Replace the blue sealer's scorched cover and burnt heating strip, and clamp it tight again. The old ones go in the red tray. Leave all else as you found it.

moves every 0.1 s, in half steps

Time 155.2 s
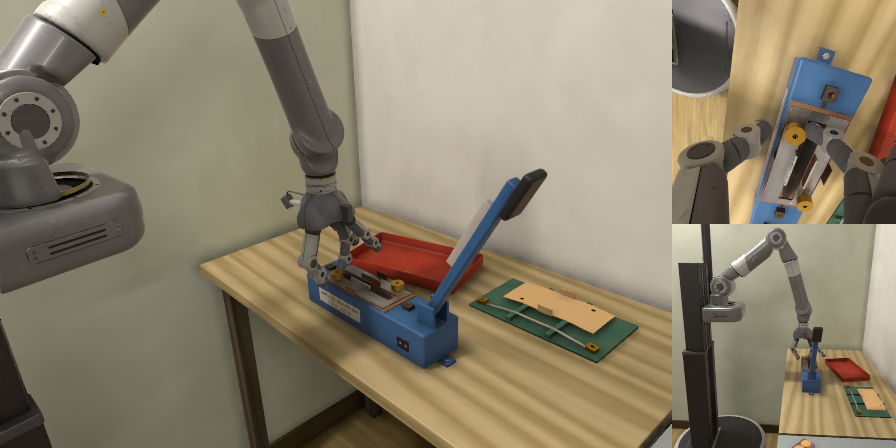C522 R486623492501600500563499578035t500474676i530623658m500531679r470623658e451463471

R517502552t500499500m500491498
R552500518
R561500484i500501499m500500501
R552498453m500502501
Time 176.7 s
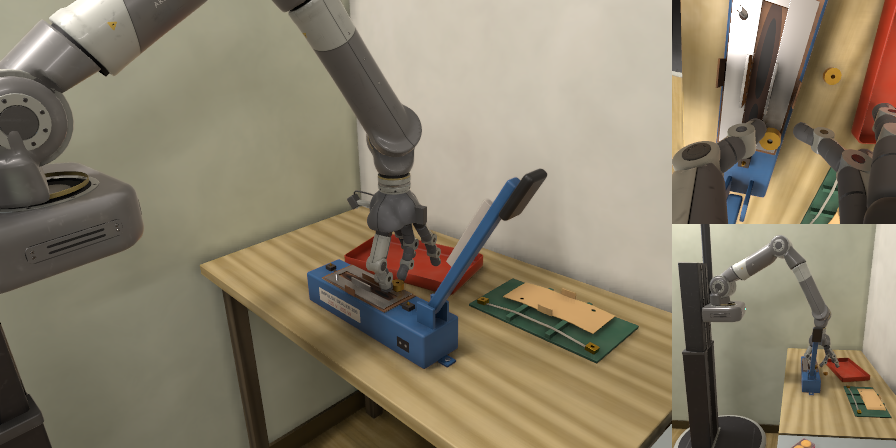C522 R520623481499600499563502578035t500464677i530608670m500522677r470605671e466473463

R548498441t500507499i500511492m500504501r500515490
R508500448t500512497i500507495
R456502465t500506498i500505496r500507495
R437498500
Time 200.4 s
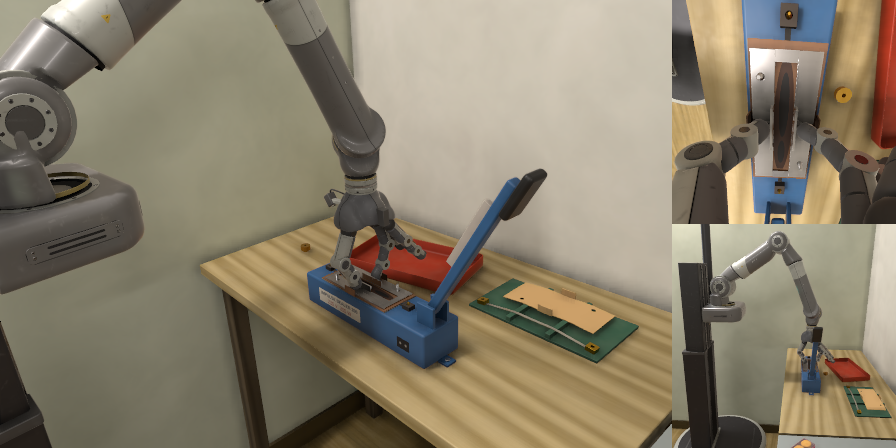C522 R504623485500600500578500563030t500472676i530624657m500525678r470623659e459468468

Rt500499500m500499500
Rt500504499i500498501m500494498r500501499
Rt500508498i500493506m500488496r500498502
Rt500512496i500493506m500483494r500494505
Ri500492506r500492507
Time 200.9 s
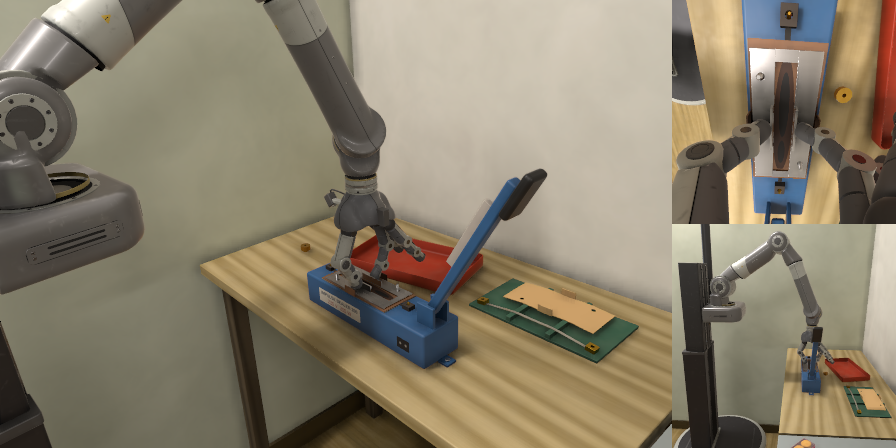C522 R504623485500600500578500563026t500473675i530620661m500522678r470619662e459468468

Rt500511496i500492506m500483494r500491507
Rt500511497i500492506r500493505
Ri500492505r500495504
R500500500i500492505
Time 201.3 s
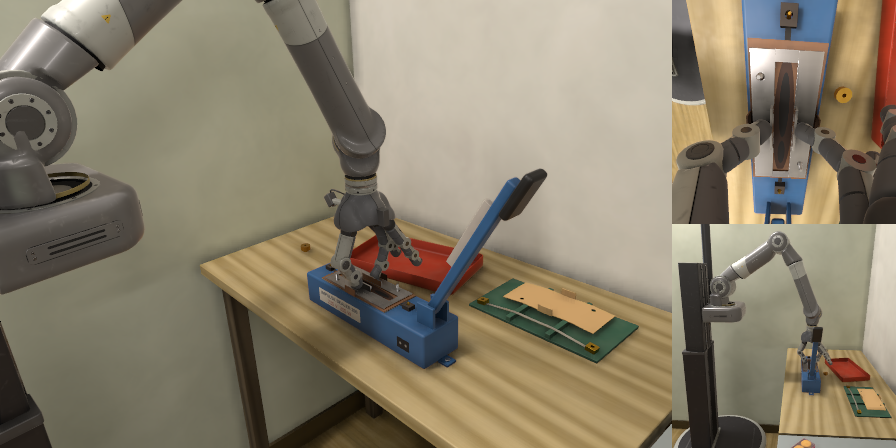C522 R504623485500600500578500563026t500473675i530609669m500522677r470610669e459468468

R500492500i500492505
R500482500i500492505e488488504
R500474500i500492505
R498470501
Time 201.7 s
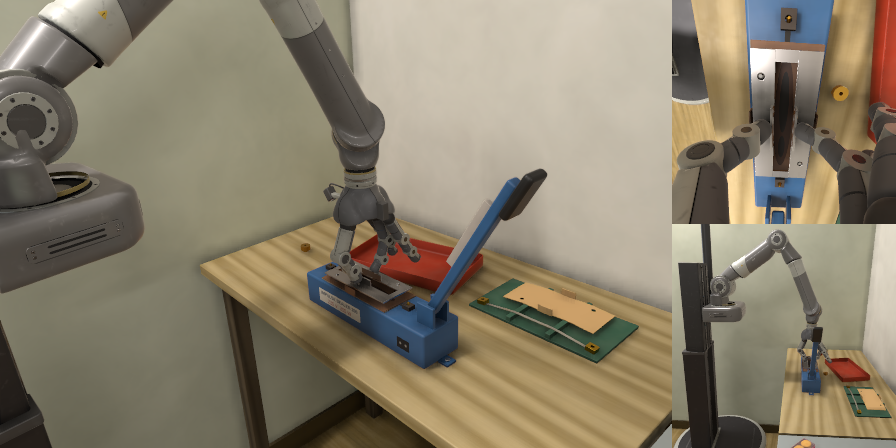C522 R504619485500600500578500563026t500473675i530600674m500522677r470607671e457466468

R495462506
R488458517
R466470541
R447488566
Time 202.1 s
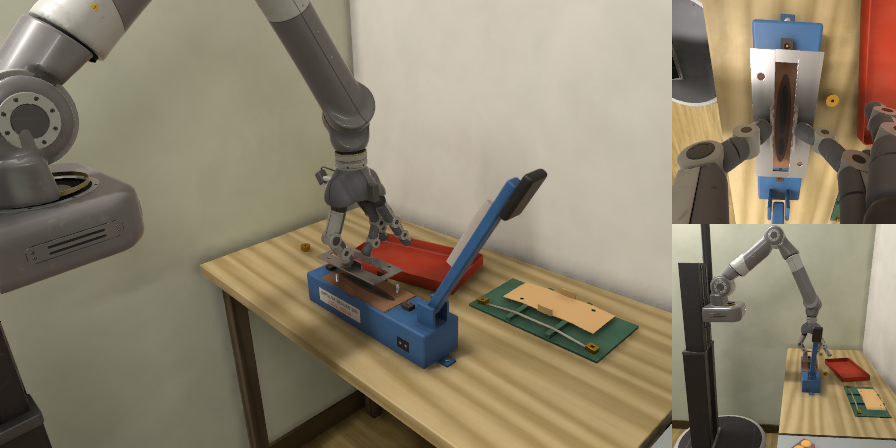C522 R499612492500600500578500563026t500473675i530598676m500522677r470606671e451460469

R436498581
R431500585
R430500583
R430498583
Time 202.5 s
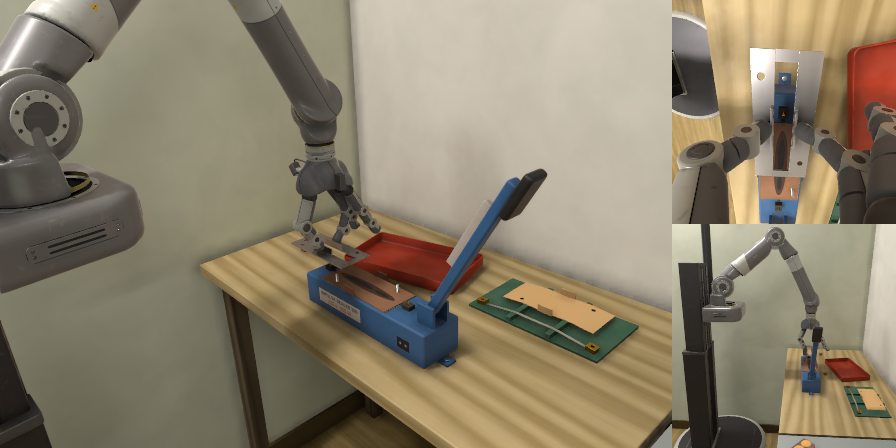C522 R484612510500600500578500563026t500473675i530598676m500522677r470606671e441460479

R431498585
R431500585
R431500585
R432502582
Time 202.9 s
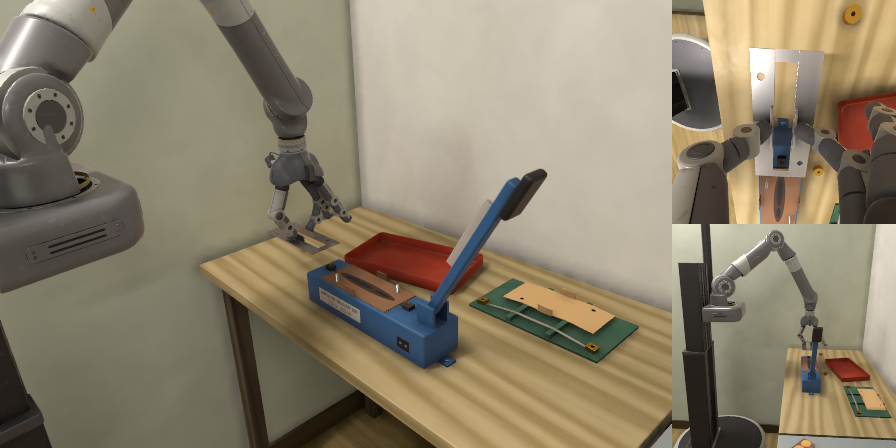C522 R470612526500600500578500563026t500473675i530598676m500522677r470606671e429462488

R442516572
R454538558
R473568533
R490592513
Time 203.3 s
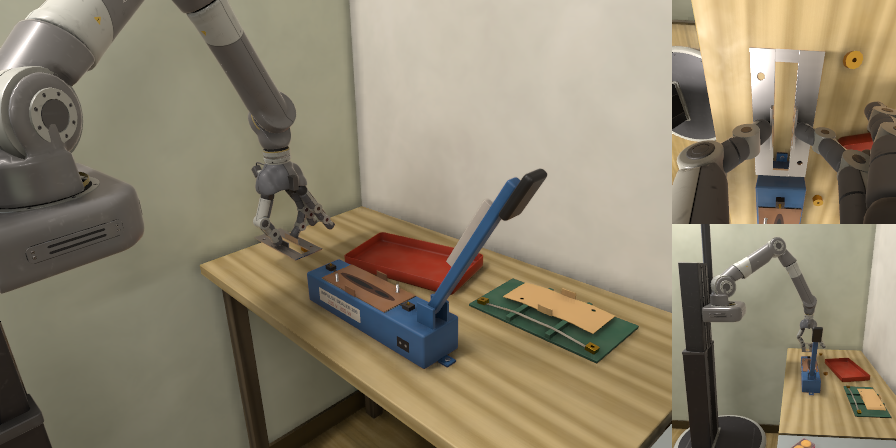C522 R459624539500600499578501563026t500474675i530598676m500522677r470606671e424470497

R498596501
R502584499
R500558497
R500532497
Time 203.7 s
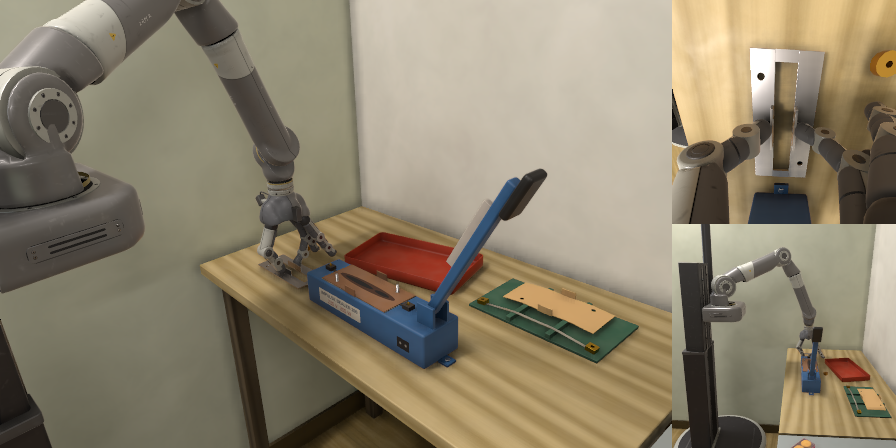C522 R460640539500600499578501563026t500474675i530598676m500522677r470606671e429483503

R502514499
Rt500508498i500500499m500488496r500501499
R500502500t500503499i500500499m500496499
Rt500499500i500501500m500501500r500501500
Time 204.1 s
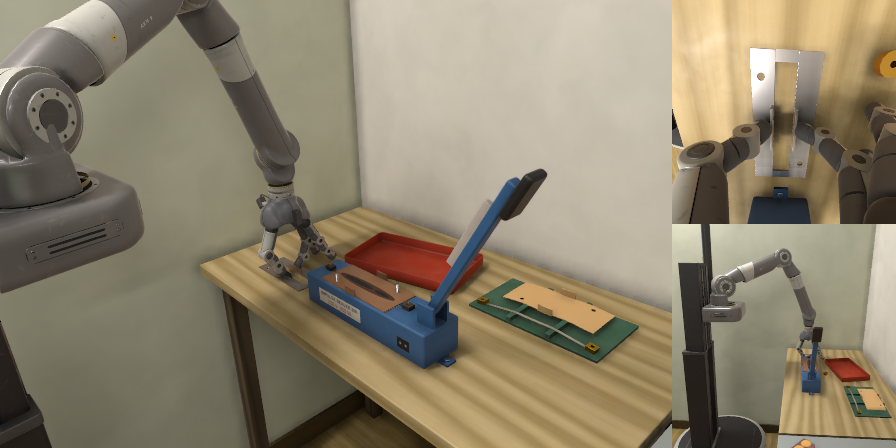C522 R460641539500600500578500563027t500473675i530597675m500523678r470604673e430485504

Rt500498500i500501500m500502500
Rt500498500r500503498
Rt500498500m500501500
Rr500500501
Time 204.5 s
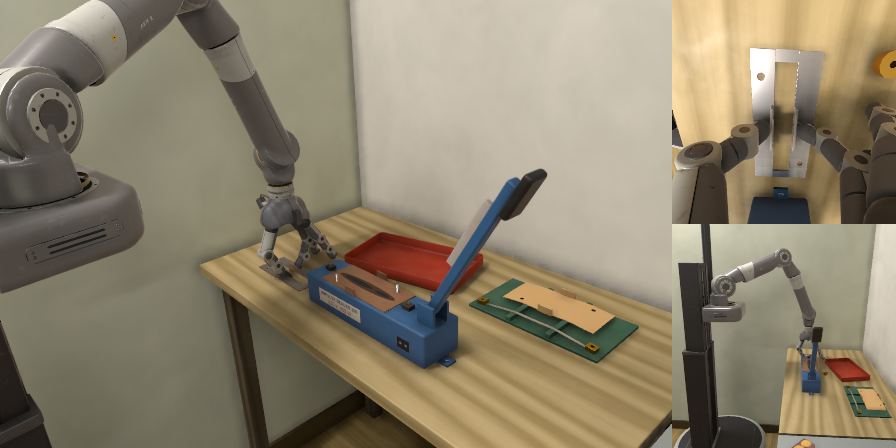C522 R460641540500600500578500563030t500472675i530598675m500525678r470607671e430485504

hold
Rt500498500r500499500
Rm500501500
Rr500503498
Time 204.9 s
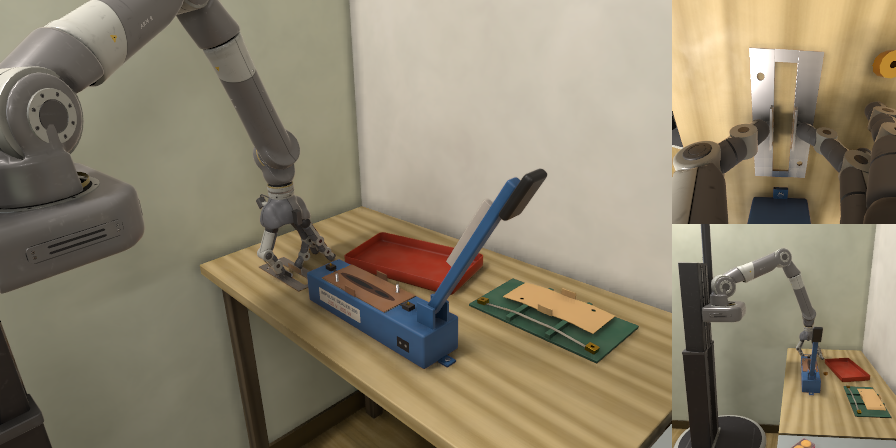C522 R460641540500600500578500563031t500471675i530598675m500524677r470601675e430485504

R500498497t500502501i500527481m500497501r500521484
R500488497t500509501r500524482
R500470500m500496500
R500440500t500500499m500498499
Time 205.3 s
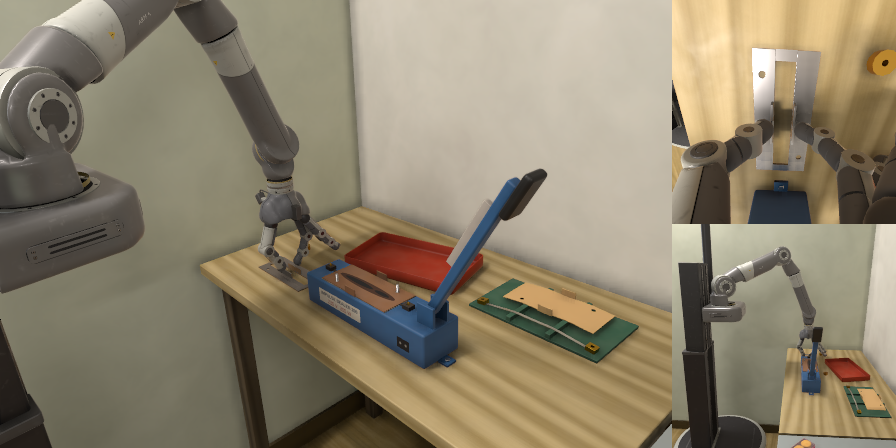C522 R460637539500600500578500563022t500477676i530623658m500522678r470620661e429482503

R500418500t500503499i500501500m500491498r500505495
R504406495502500499500t500505498i500493506m500488497r500499500
R508410484502500496500t500501500i500499500m500499500r500504497
R521432459504500492500t500505499i500499500m500497499r500504496
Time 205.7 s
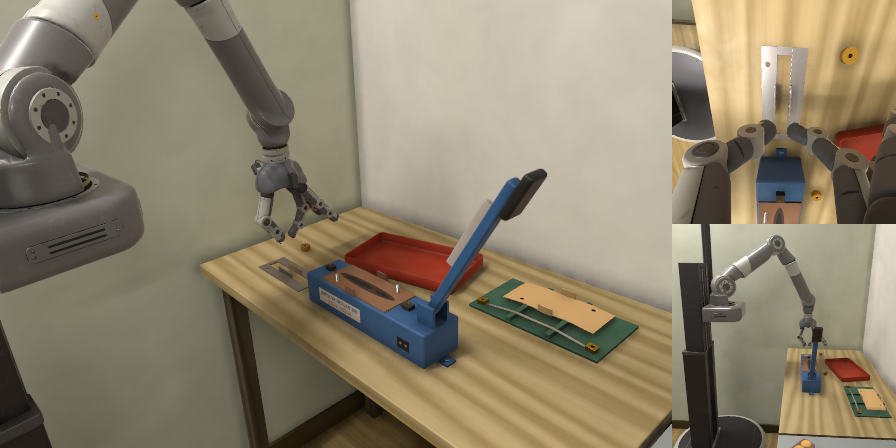C522 R461619538502600502578498563011t500479675i530618663m500513676r470617663e424467495

R534458436509500488500t500501501i500507494m500504502r500507493
R545480421512500486500t500501500i500506494m500498500r500505496
R551492411512500483500t500503499i500503498m500493498r500502498
R549498410511500484500t500500501i500503497m500502501r500505496
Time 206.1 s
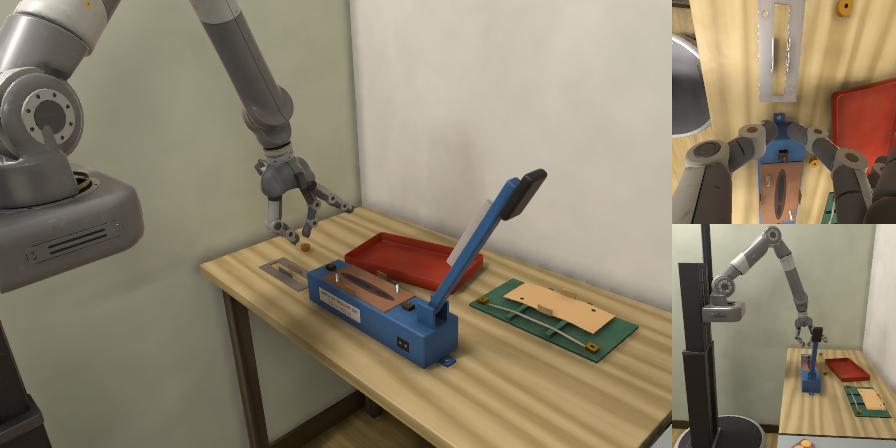C522 R471613519514598511576482562008t500481675i530622659m500512676r470620662e428457483

R549500410509500488500r500505496
R552502410507500492500r500505496
R552502410r500504497
R551502411m500501500
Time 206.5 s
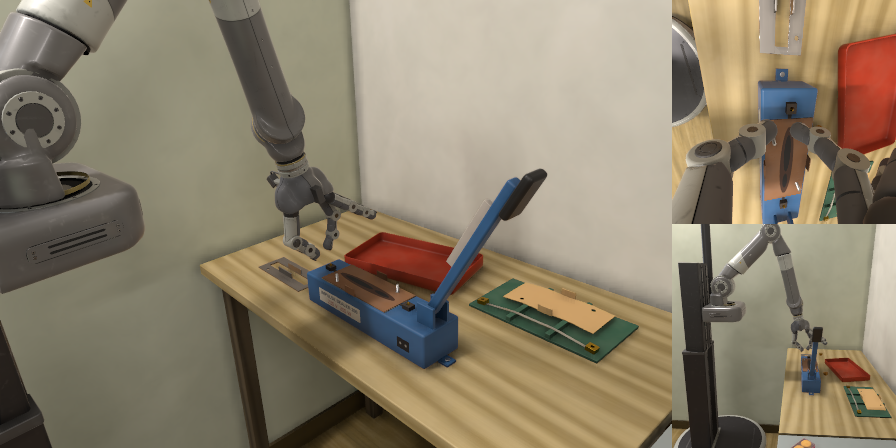C522 R483613499519597515575476561015t500480676i530624657m500517678r470624658e442454469

R551502411
R551502416497502502500
R548504421496502505500
R536510442
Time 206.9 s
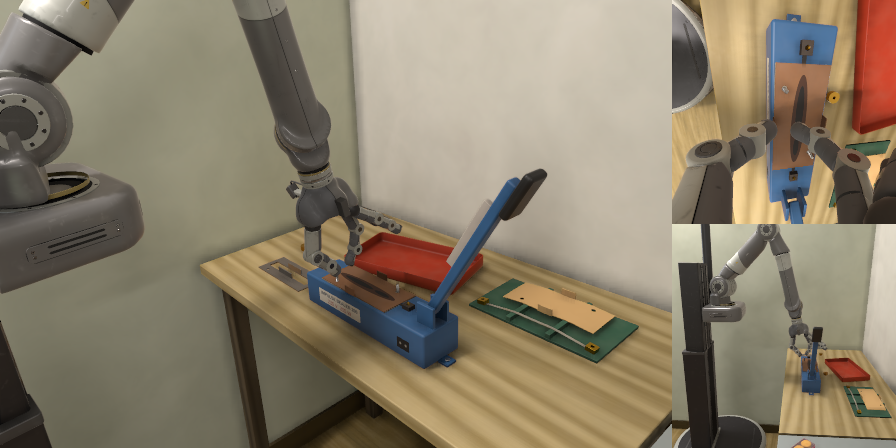C522 R494614482517598514576478561015t500480676i530624657m500518678r470625657e453454454

R522518463497500502500
R509532483495500504500
R503544498496500505500
R503538500
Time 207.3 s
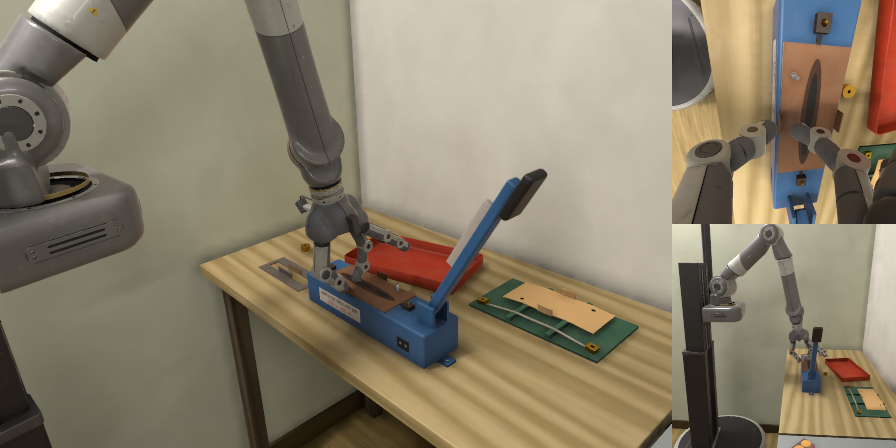C522 R496622478513598511577482562015t500480676i530624657m500518678r470625657e459459453

R500526500498500501500
R500512500
R498504501
hold
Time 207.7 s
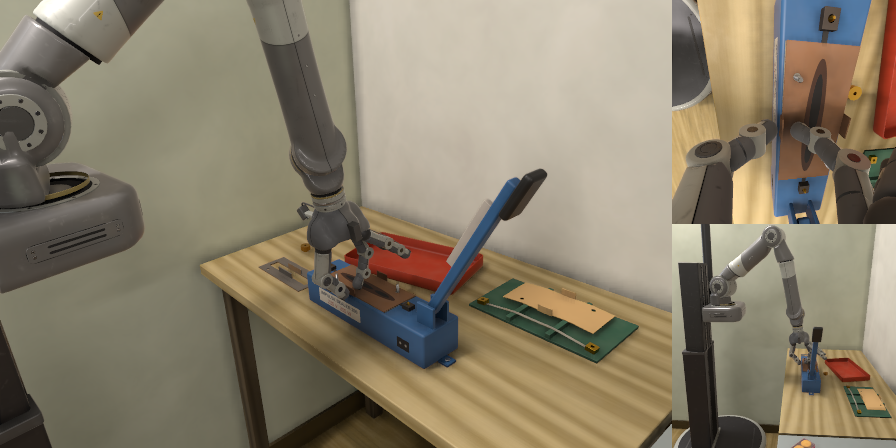C522 R496624478513598511577483562015t500480676i530624657m500518678r470625657e461462454

hold
hold
Rt500506500m500495500
hold
Rm500495500
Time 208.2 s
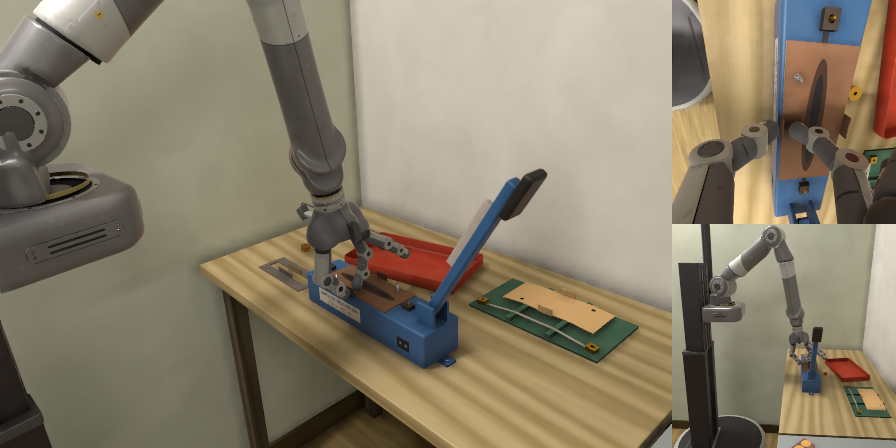C522 R496624478513598511577483562011t500482676i530624657m500516678r470625657e461462454

Rt500506500m500495500
Rt500506500m500495500
Rm500495500
Rt500502499m500497499
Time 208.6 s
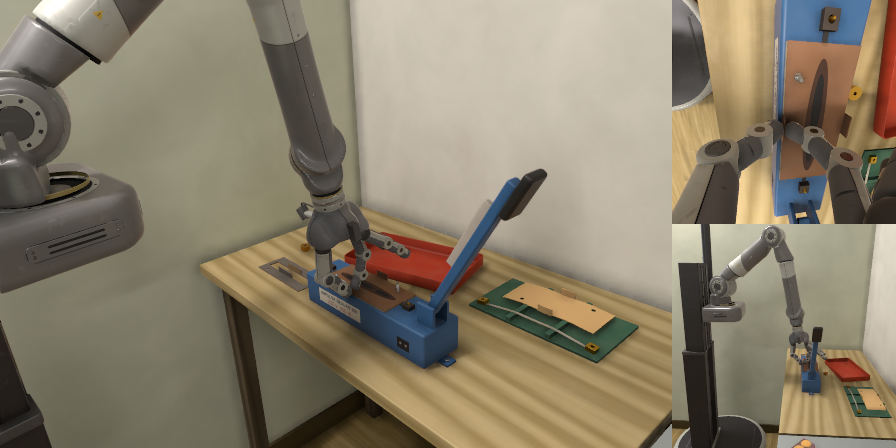C522 R496624478514598511577483562000t500487677i530624657m500511678r470625657e461462454

Rt500505497i500496503m500492496r500496503
Rt500508495i500493506m500487493r500493506
Rt500510495i500493506m500487493r500493506
Ri500492506m500487494r500492506
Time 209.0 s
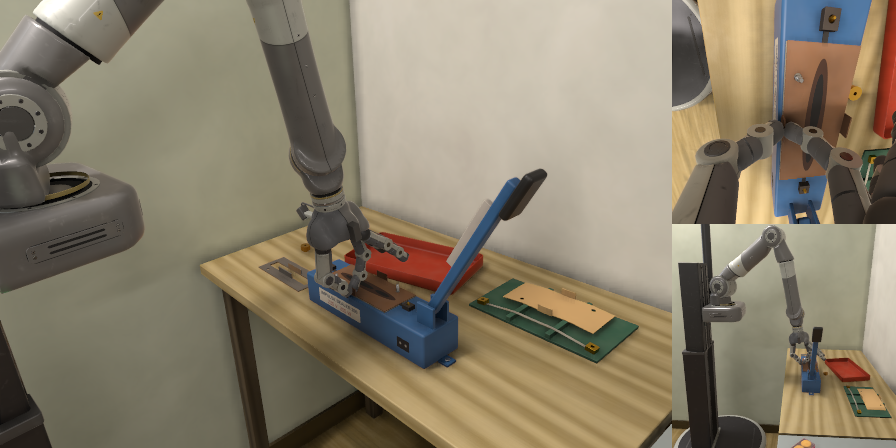C522 R496624478513598511577483562000t500489675i530618662m500509677r470618662e461462454

Ri500492506r500492506
Ri500492506r500492506
Ri500492505r500492505
Ri500492505r500492505
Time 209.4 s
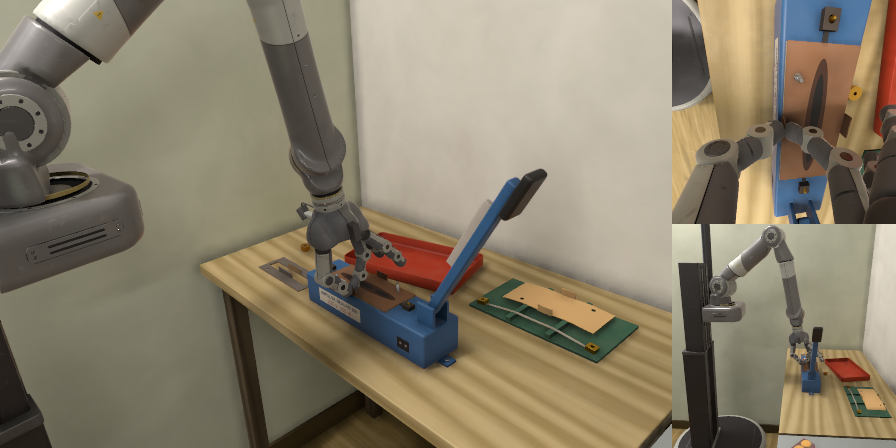C522 R496624478513598511577483562000t500489675i530608669m500509677r470609669e461462454

R500498500502500496500i500492505r500492505
R499498498507500490500i500492505r500492505
R498496497514500485500i500492504r500492504
R496492495519500478500
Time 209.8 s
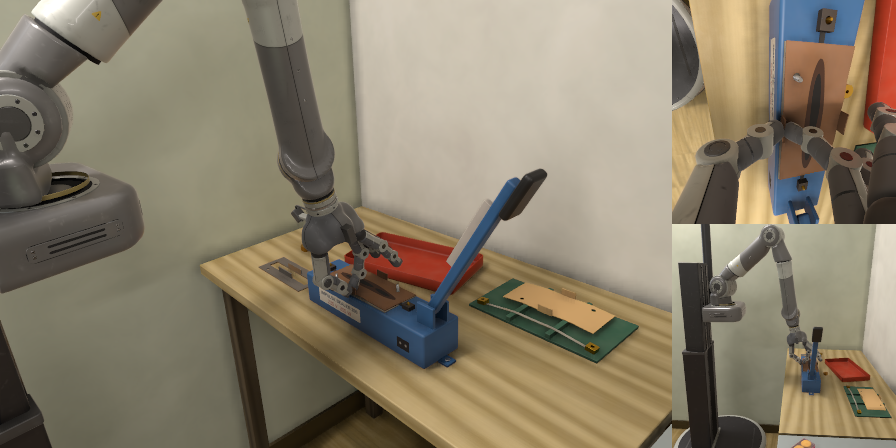C522 R495624478520597516575474561000t500489675i530600674m500509677r470601674e462461451

R496488495521500474500e522502443
R496484498517500477500i500496501r500496501
R499480498514500485500
R500472500507500492500
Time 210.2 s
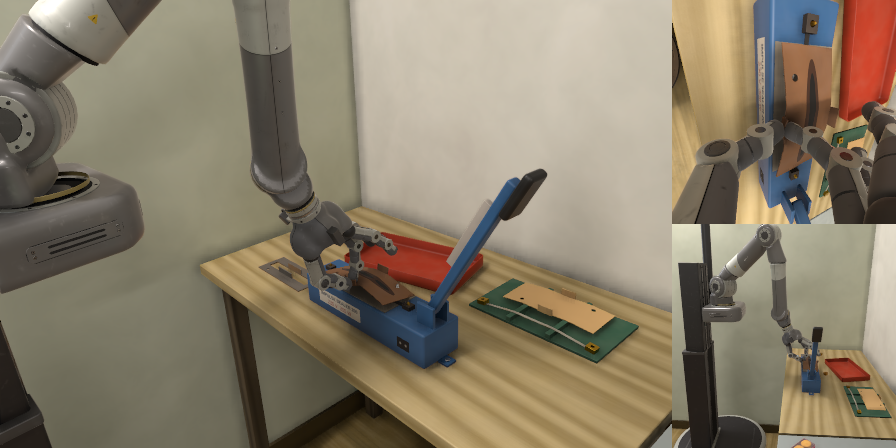C522 R495619478536589529569454556000t500489675i530594676m500509677r470594676e465461441

R500462500502500499500
R498454501498500504500
R509456516496498505500
R523472537496496505500
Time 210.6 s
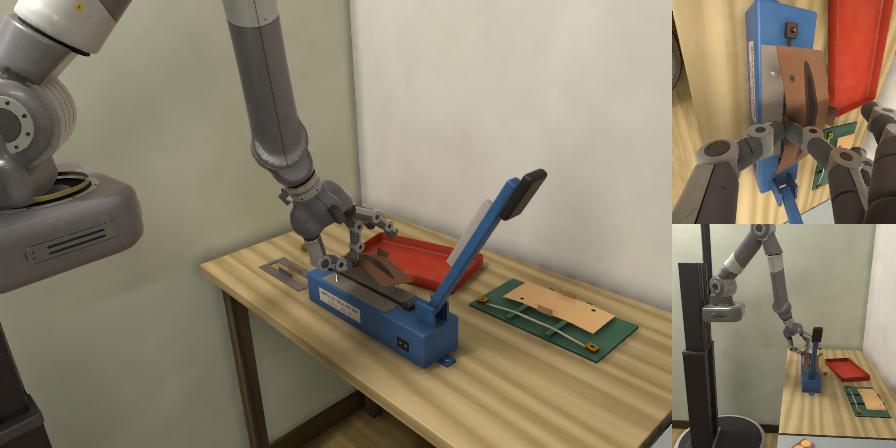C522 R497610480534590528570456557000t500489675i530594676m500509677r470594676e458453440

R538490559498494504500
R548500576498490501500
R554504584498490501500
R554504587498490501500
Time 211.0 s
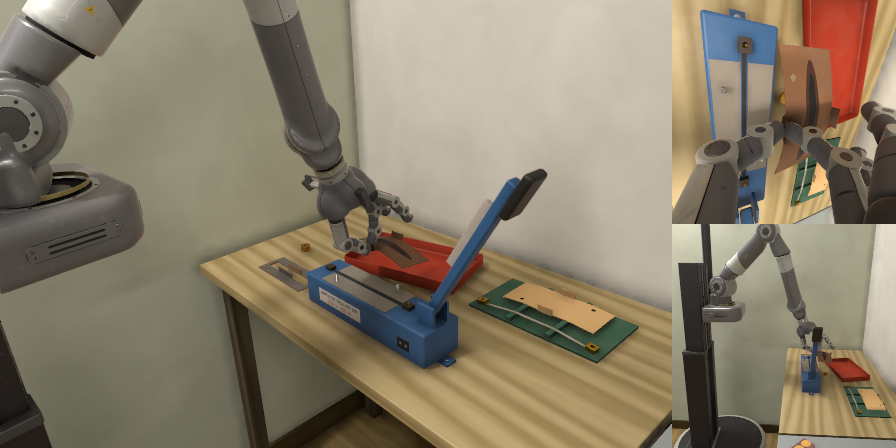C522 R507610497530591528566459562000t500489675i530594676m500509677r470594676e458456448

R555506589500490500500
R554506587500490500500
R554504587500488500500
R554504587500488497500
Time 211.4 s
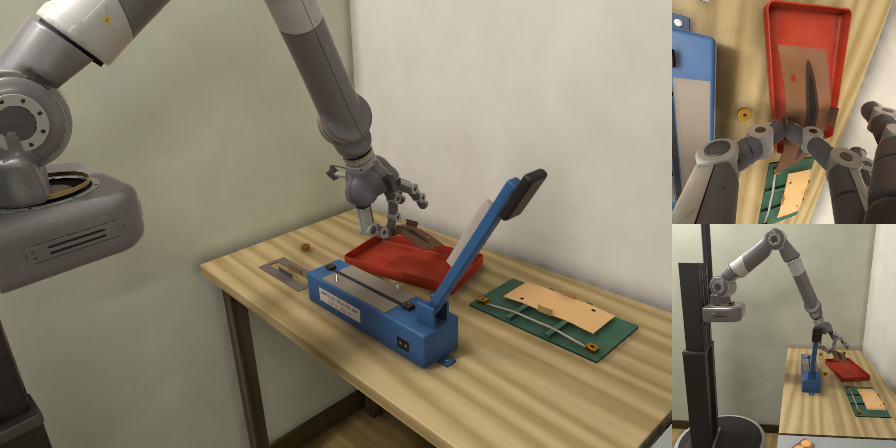C522 R519611517527591530561460568000t500489675i530594676m500509677r470594676e461464458

R553508586502490499500
R551512584500490500500
R542526569500492500500
R527546542
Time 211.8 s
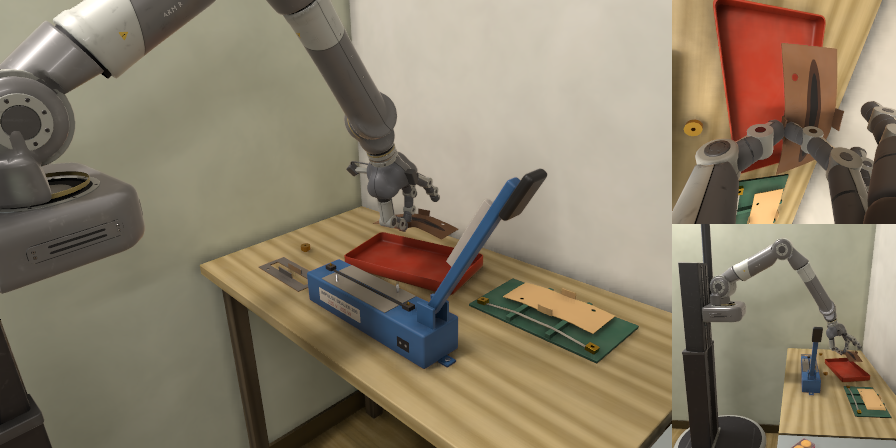C522 R529616534524592531557460572000t500489675i530594676m500509677r470594676e466475467

R512552519502498499500
R505542506
R500526500
R499510498
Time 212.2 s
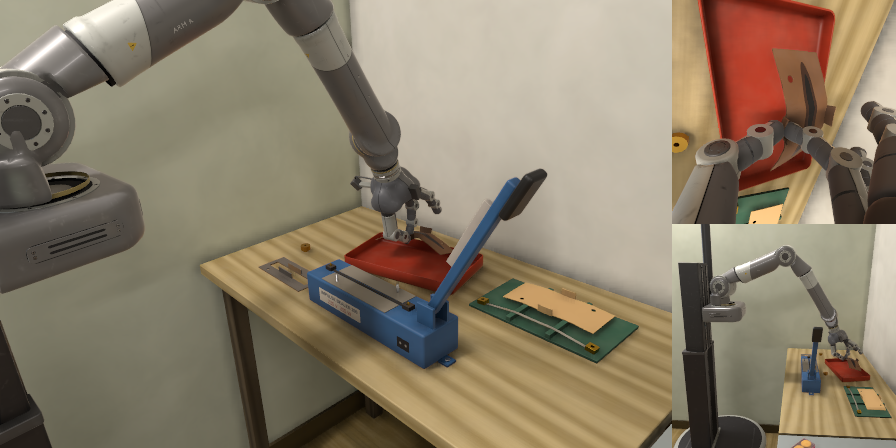C522 R530624535524592532556460572000t500489675i530594676m500509677r470594676e469483470

hold
hold
hold
R499516498
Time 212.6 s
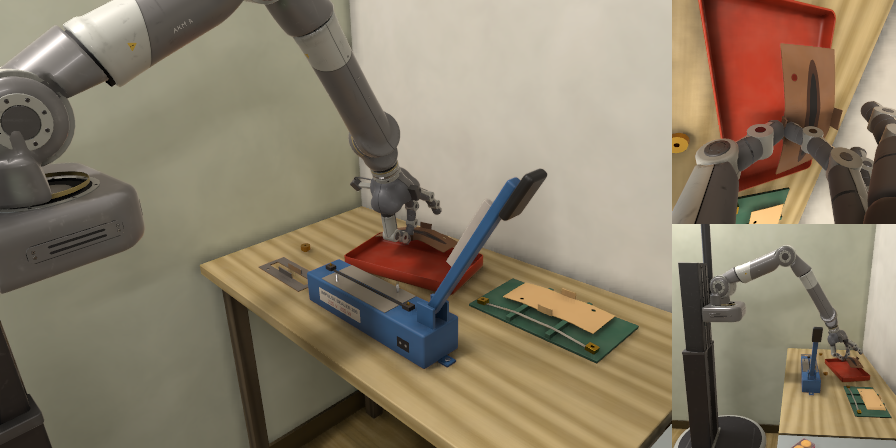C522 R530624535525591532556459572000t500489675i530594676m500509677r470594676e469483470

R497534500497500502500
R497552500494500505500
R498562501490500507500
R500552500489500508500
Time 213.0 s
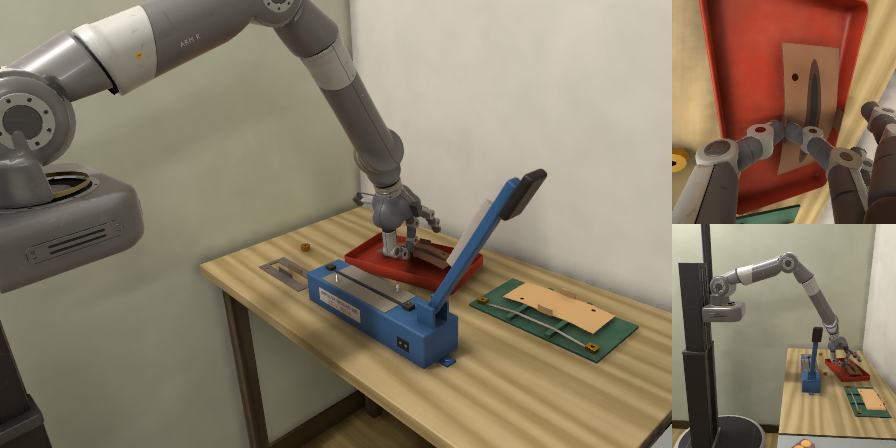C522 R529635535521594528557465574000t500489675i530594676m500509677r470594676e471492474

R501532502490500507500
R500512500494500505500
R500504500t500507497m500490496
Rt500502499m500497499
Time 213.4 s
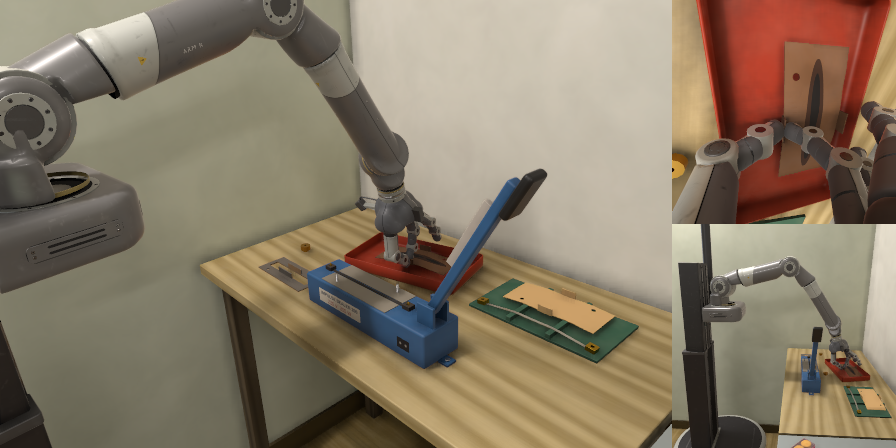C522 R529639535517596523559471576000t500489675i530594676m500509677r470594676e470497477

Rt500499500m500501500
Rt500498500m500502500
Rt500497500m500503500
Rt500497500m500503500
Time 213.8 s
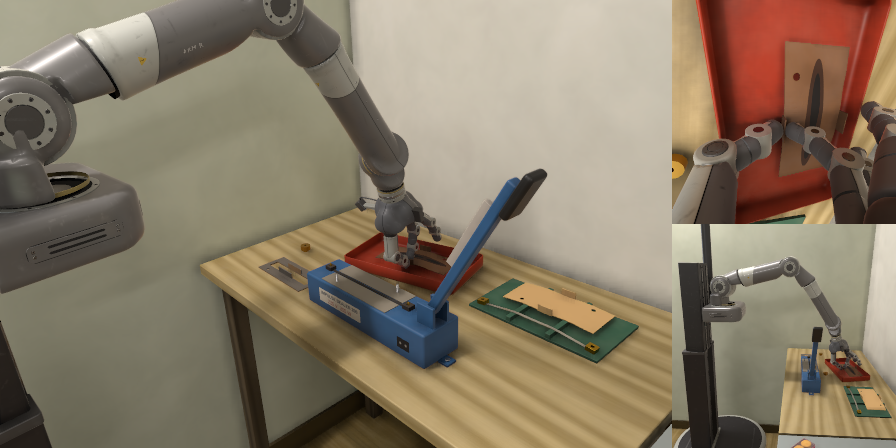C522 R529639535518596523559471576003t500486676i530594676m500512678r470594676e470497477

Rt500497500i500504498r500504498
Rt500497500i500513494r500513494
Ri500516491m500501500r500516491
Ri500520488m500501500r500520488
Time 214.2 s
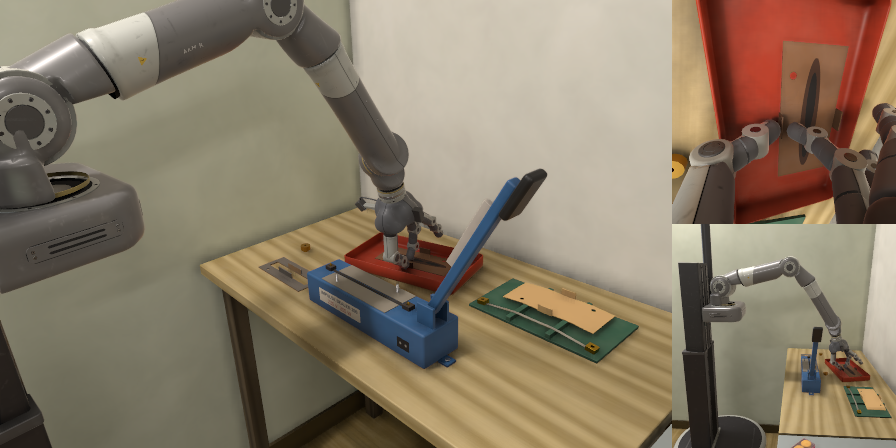C522 R529639535518596523559471576008t500483676i530606670m500514678r470607670e470497477

Ri500518488m500501500r500515490
Ri500514490r500511493
Ri500508494r500508494
R499498498i500504496m500501500r500506495
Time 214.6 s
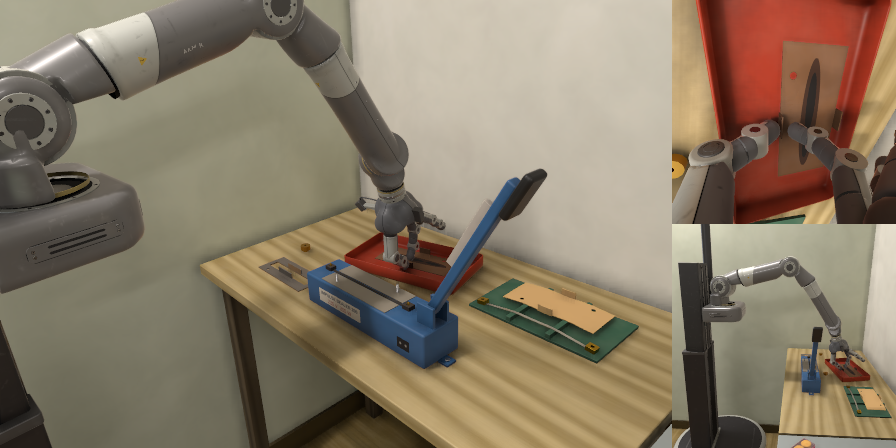C522 R529639535518596523559471576009t500483676i530623658m500515678r470621660e470497477

R499486498
R500472500i500501499
R500450500
R500436500
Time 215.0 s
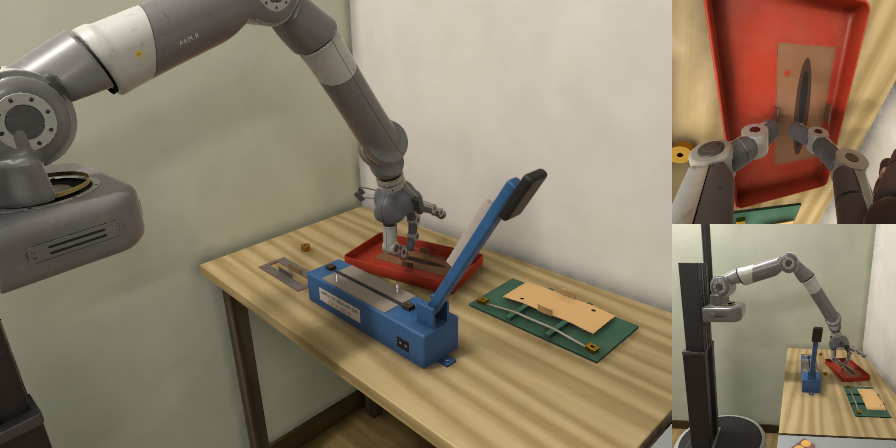C522 R529631535518596523558471576009t500483676i530625657m500515678r470624657e469492476

R500444500
R500464500
R500484500
R500494500
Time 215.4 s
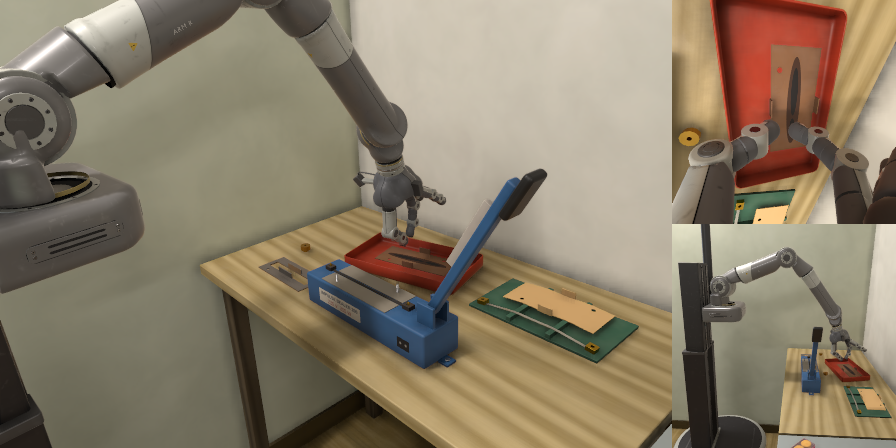C522 R529624535518596523559471576009t500483676i530625657m500515678r470624657e467485474

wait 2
Rt500499501m500501501
Rt500489504m500511504
Rt500469508m500535507
Rt500440504m500556503
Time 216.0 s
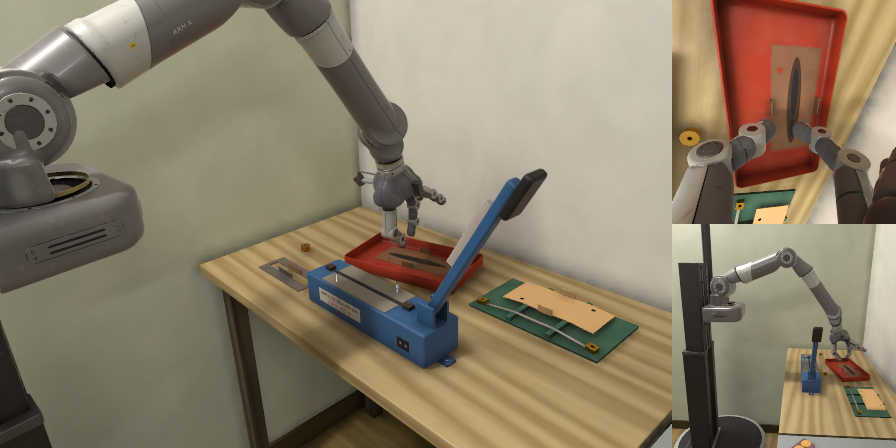C522 R529624535518596523559471576019t500479678i530625657m500521680r470624657e467485474

Rt500438498m500561497
Rt500448492m500546493
Rt500471493
Rt500486495
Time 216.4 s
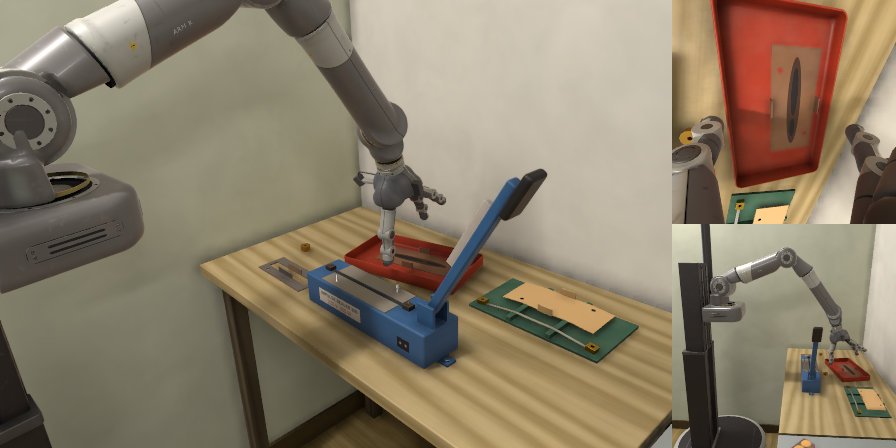C522 R529624535518596523559471576152t500413678i530625657m500588679r470624657e467485474

hold
Rt500502499m500496500
R500498500t500510499m500488500
R500494500t500511500m500488500
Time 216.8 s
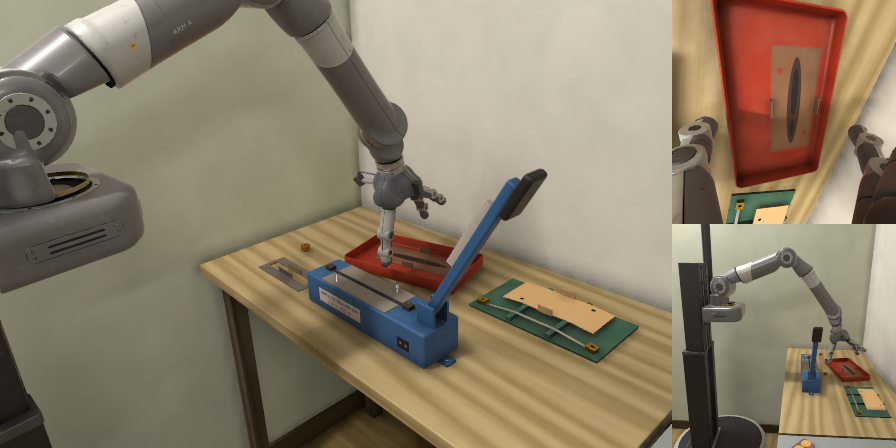C522 R529624535518596523559471576150t500412676i530625657m500585679r470624657e467485474

R502486499t500511499m500489499
R500478497t500508500m500489500
R502470496t500507500m500489500
R502466496t500506500m500488500
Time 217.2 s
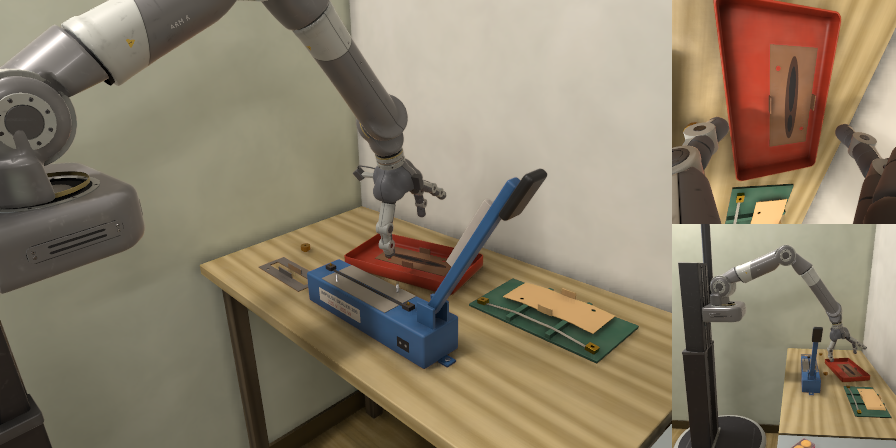C522 R529621534518596523559471576126t500423676i530625657m500572678r470624657e466482473

R504464495t500506500m500489500
R502464493t500507500m500488500
R501468484498502501500t500508499m500488500
R499472476t500509499m500488500
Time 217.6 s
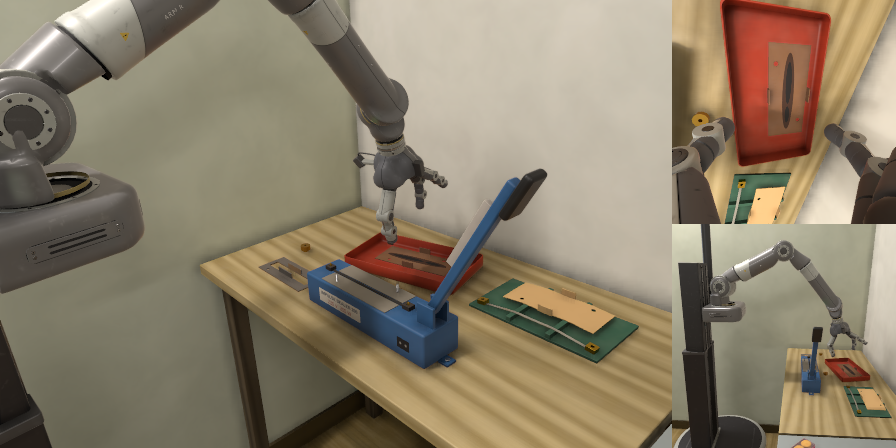C522 R530613533518596523559471576106t500430676i530625657m500558678r470624657e464477471

R497478467497502502500t500509499m500488497
R496482458497504502500t500509500m500488492
R495490454497506502500t500509500m500488486
R494494452496504505500t500510500m500488485
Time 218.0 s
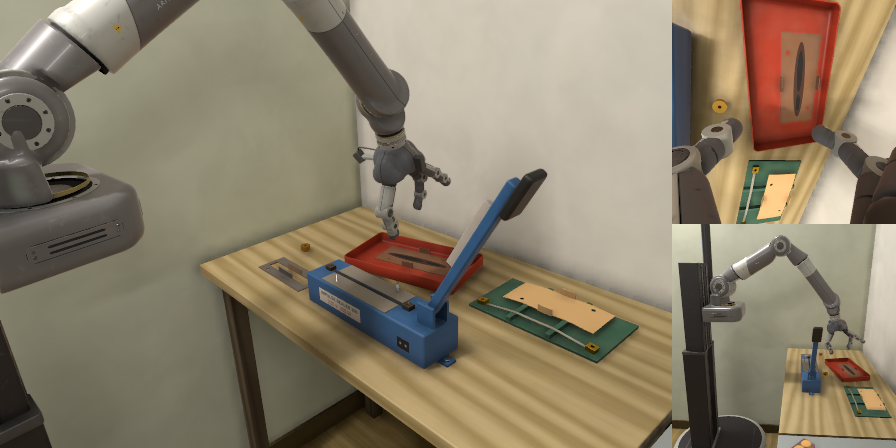C522 R529608524517596520562473574077t500441676i530625657m500540671r470624657e463471466

R492498453496504505500t500510500m500489489
R495500454495504504500t500510497m500489495
R492504453495506504500t500512490m500490498
R492504453496506505500t500512486m500495500
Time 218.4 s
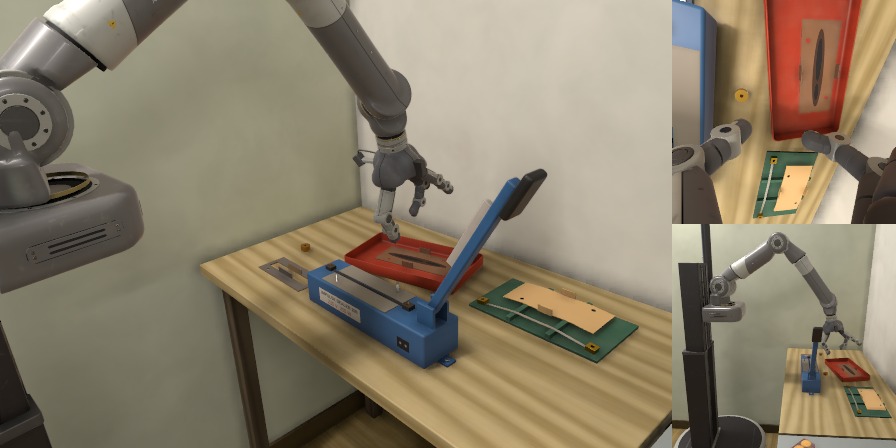C522 R528608514515597518564477573055t500451675i530625657m500529660r470624657e463468462

R494502452496504505500t500512485m500495500
R494502452495504504500t500511489
R492504453495506504500t500508495
R492506453495506504500t500507499
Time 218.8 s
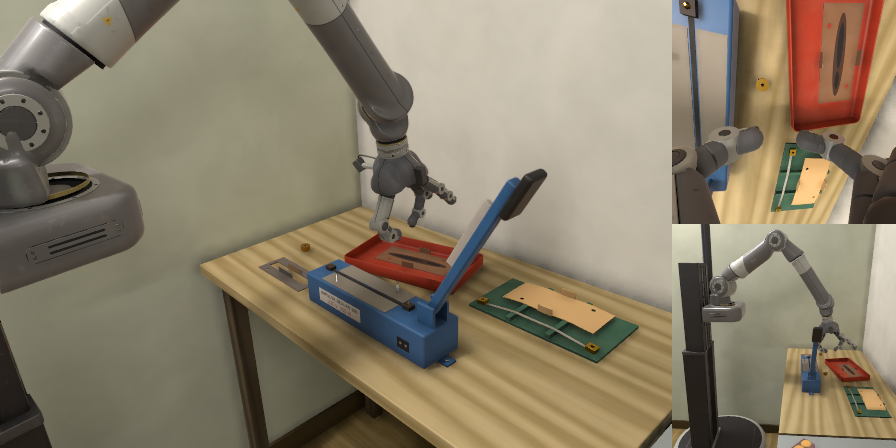C522 R526609503512598514568481571032t500467657i530625657m500523660r470624657e463466458

R494504452495504504500t500505501
R494504452496504505500t500506501
R492504453498504504500t500504499i500499501m500497499r500499501
R492504453497504502500t500503500i500501500m500501500r500501500
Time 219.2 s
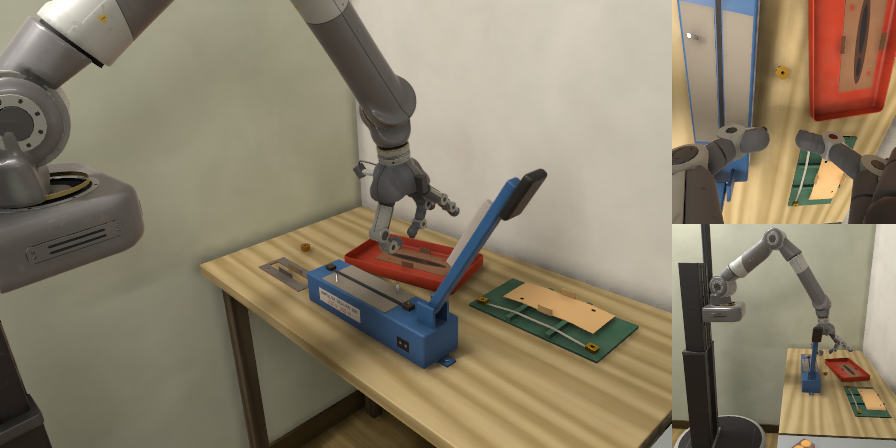C522 R524610492510599511571485569026t500473658i530624657m500522660r470624657e464464454

R494504452495506504500t500501499i500499501m500498499r500500501
R493502455495506504500t500502500i500500499m500501500r500501500
R493504455495504504500t500501500
R494504452495504504500i500503497
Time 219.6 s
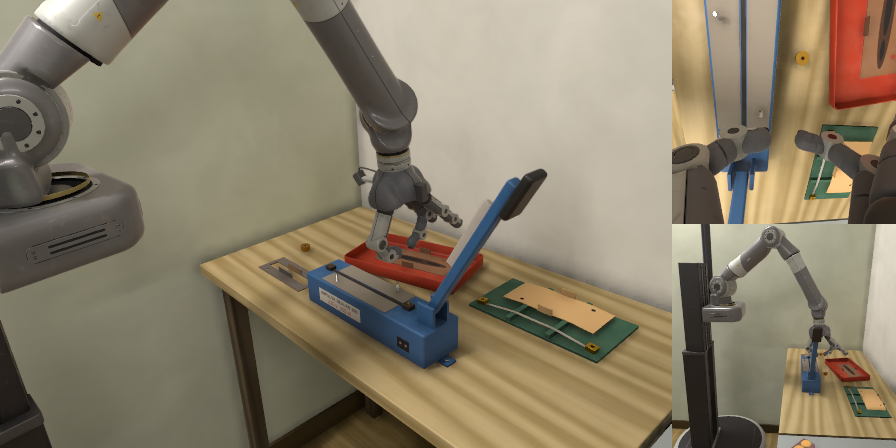C522 R523611482508599508574489567024t500475658i530621660m500522660r470625657e464463451

R492504450496504505500i500503497
R493504455498504504500i500503497
R495508454497506502500i500503497
R495514456495506504500i500503497
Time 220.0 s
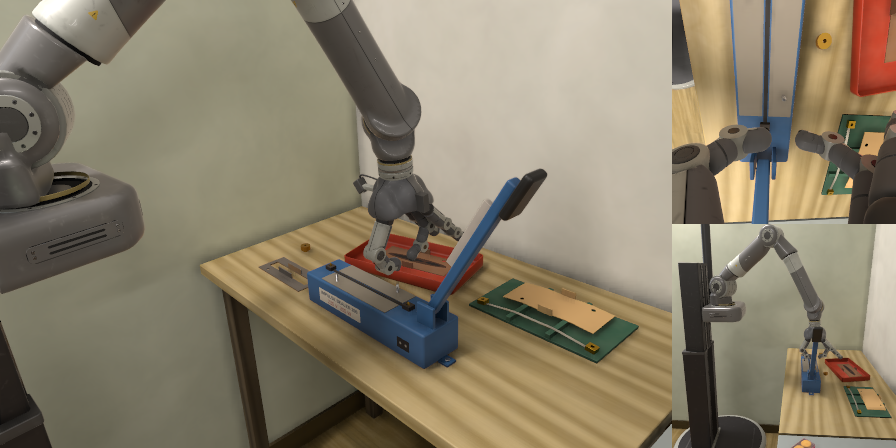C522 R522612471506600505576492564024t500475658i530619662m500522660r470624657e465462447

R498518464i500503497
R501522472498502501500
R503526480i500503497
R504528489i500503497
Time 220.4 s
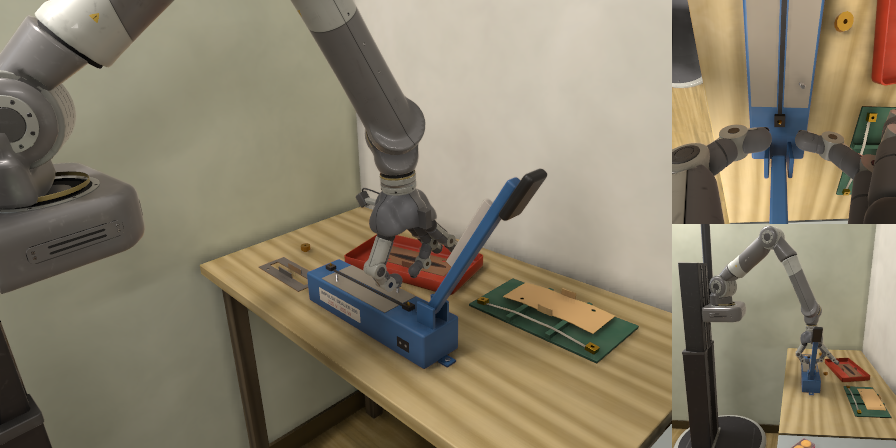C522 R521617464504600504578494563024t500475658i530618663m500522660r470624657e468465445

R505526494i500503497
R504522495
R502514496i500505496
R502508499i500506495
